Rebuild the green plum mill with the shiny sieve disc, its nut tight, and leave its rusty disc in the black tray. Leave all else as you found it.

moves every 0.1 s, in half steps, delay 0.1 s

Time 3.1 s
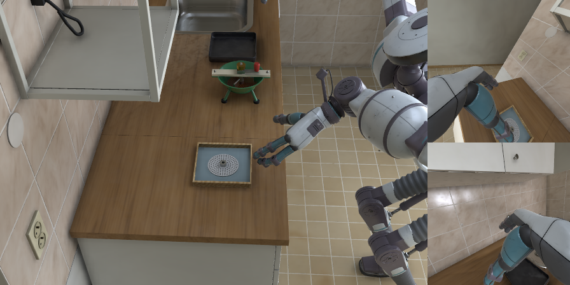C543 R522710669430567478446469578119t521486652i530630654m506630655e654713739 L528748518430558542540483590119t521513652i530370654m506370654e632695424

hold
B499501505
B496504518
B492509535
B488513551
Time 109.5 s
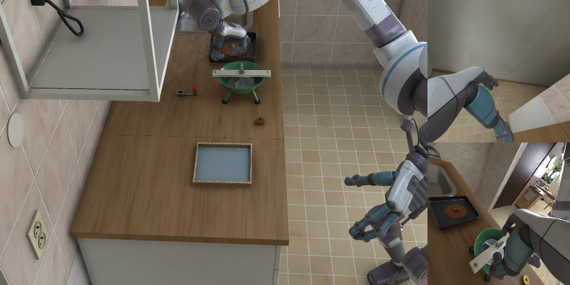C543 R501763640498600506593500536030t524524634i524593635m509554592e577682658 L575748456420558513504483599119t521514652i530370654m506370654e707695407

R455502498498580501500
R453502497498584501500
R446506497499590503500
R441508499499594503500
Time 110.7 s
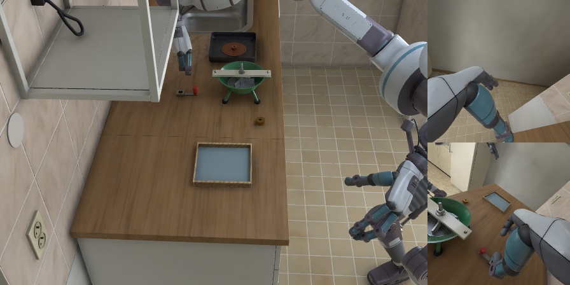C543 R459780638507600501499501400030t524524634i524593635m509554592e558704657 L575748455420558513504483599119t521514652i530370654m506370654e707695407

R485562501499514504500
R496538501499504504500
R500518500
R502506499
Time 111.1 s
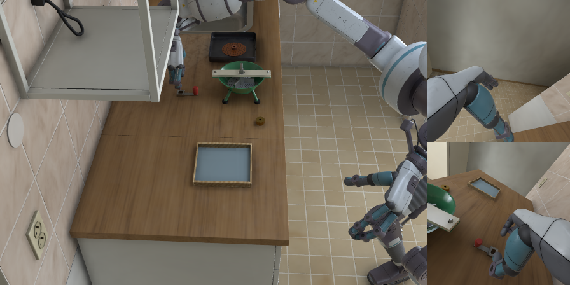C543 R457789639506600500492501400030t524524634i524593635m509554592e558707658 L575748456420558513504483599119t521514652i530370654m506370654e707695407

R502502499501500502500
hold
R500500500
R500502500t500501500i500498500
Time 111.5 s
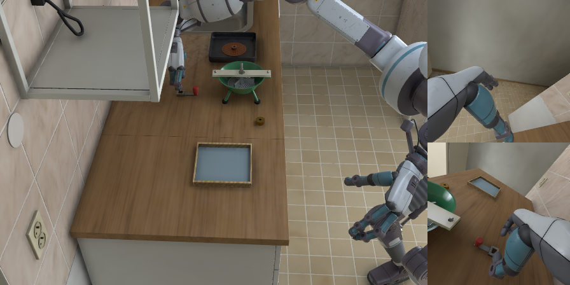C543 R457790638505600500492501400030t524524634i524593635m509554592e558707659 L575748456420558513504483599119t521514652i530370654m506370654e707695407

R500512500t500505500i500495500
R500526500
R499544503i501495500
R499554503t500503500i501495500
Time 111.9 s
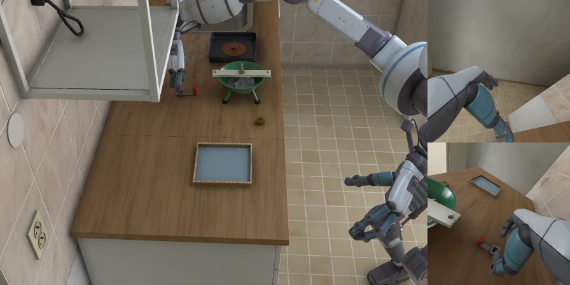C543 R457795638505600500492501400023t524528634i525588635m509554592e557709659 L575748456420558513504483599119t521514652i530370654m506370654e707695407

R500548500t500503500i501495500
R500534500t500503500i500495500
R502520499t500503500i500495500
R500512500t500503500i500495500
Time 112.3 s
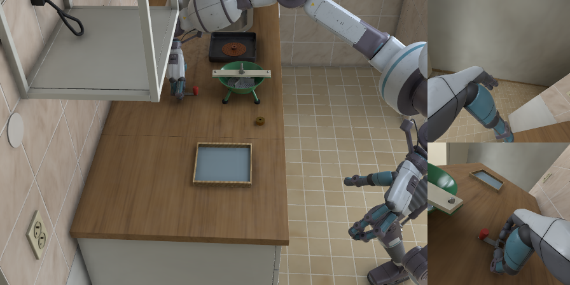C543 R457803639505600500492501400015t524532634i526580635m509554592e556712660 L575748456420558513504483599119t521514652i530370654m506370654e707695407

Rt500503500i501495500
R500502500t500499500i500499500
Rt501504498i501495498m500500499
Rt501510496i502490495m500500496
Rt501515494i502487493
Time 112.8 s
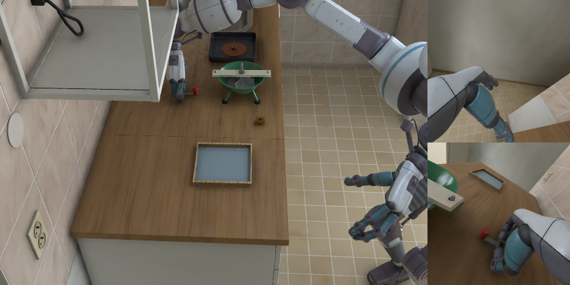C543 R457803639505600500492501400012t524534633i526578635m509554592e556712660 L575748456420558513504483599119t521514652i530370654m506370654e707695407

Rt501513495m500500496
Rt501515495i503485493m500500496
R500498500m500500496
R500496500m500500496
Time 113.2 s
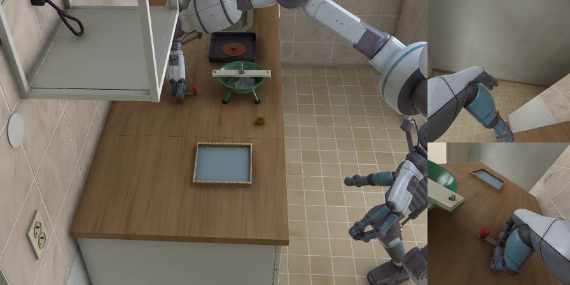C543 R457803639505600500492501400011t525535633i526578635m509554586e556712660 L575748456420558513504483599119t521514652i530370654m506370654e707695407

R500492500
R500482500m500500496
R500456500
R502428499
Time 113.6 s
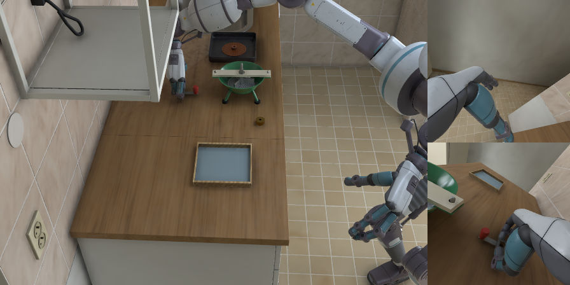C543 R457799639505600500492501400011t524535633i527578636m509554581e557710660 L575748456420558513504483599119t521514652i530370654m506370654e707696407

R508398497m500501498
R515378499
R528370501
R543382502
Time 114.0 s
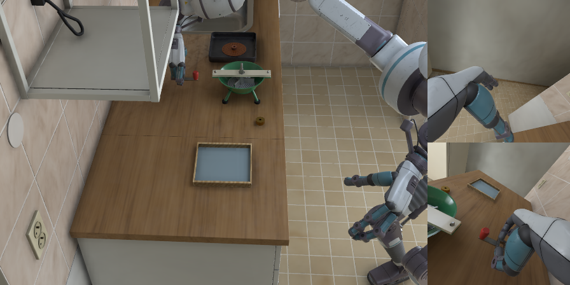C543 R459779639505600500492501400011t524535633i527578636m509555579e563700660 L575748456420558513504483598119t521514652i530370654m506370654e707696407

R562422502499502498500
R577464503
R586488505e579450541
R590494505e581454538
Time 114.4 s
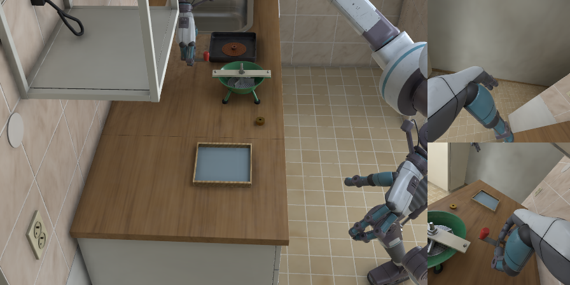C543 R472765639505600500491501400011t524535633i527578636m509555579e578688667 L575748455420558513504483598119t521514652i530370654m506370654e707696406

R594498504
R596500503
R601502504
R605504504499502498500
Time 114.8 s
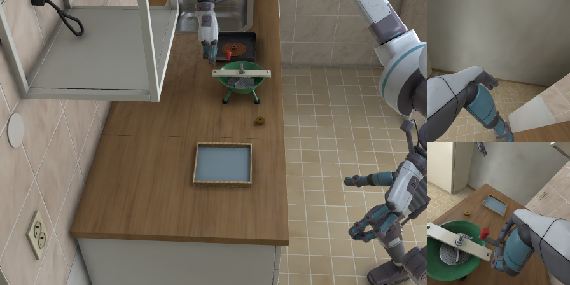C543 R492765639505600500491501400011t524535633i527578636m509555579e597680675 L575748455420558513504483598119t521514652i530370654m506370654e707696406

R597506505e586490549
R580506505e571504548
R552510503e544506531
R528512501
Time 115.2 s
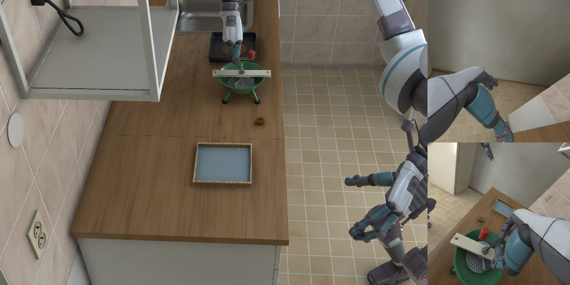C543 R511766640504600500490500400011t524535633i527578636m509555579e612679684 L575747456420558513504483598119t521514652i530370654m506370654e707696406

R510508499
hold
R500498500
hold
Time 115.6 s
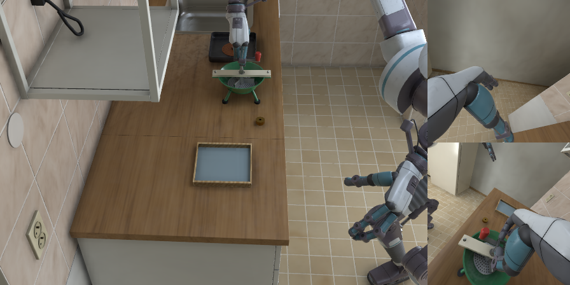C543 R513767640505600500491500400011t524535633i527578636m509555579e613678684 L575748455420558513504483598119t521514652i530370654m506370654e707695407

R500500500
R497508499496504501500
R497518499493508504500
R499526503489506510500
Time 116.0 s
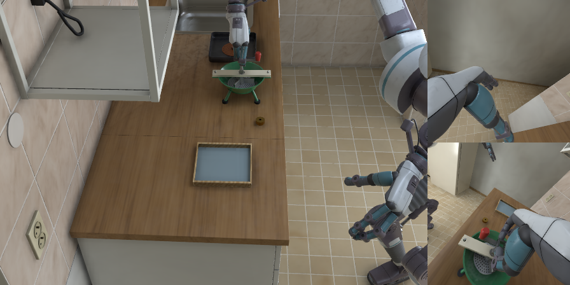C543 R513768640505600498489499401011t524535633i527578636m509555579e614680686 L575748455420558513504483598119t521514652i530370654m506370654e707695407

R504530505486502515500
R506528506487500513500
R505524502491500510500
R502520499496500506500
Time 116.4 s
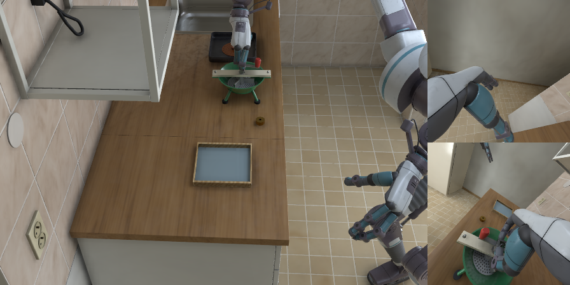C543 R513774641496599490487489401011t524535633i527578636m509555579e618687694 L575747456420558513504483599119t521514652i530370654m506370654e707696407

R499518498
R497510499
R497504497
R494498496503500497500
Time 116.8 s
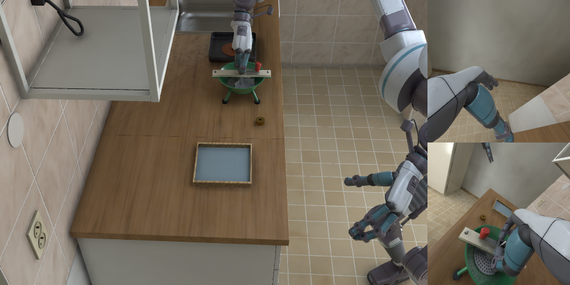C543 R513777640494599489488488401011t524535633i527578636m509555579e618688694 L575748455420558513504483598119t521514652i530370654m506370654e707695407

R494498496508500491500
R494500496514500485500
R494504496517500482500
R497506499513500487500
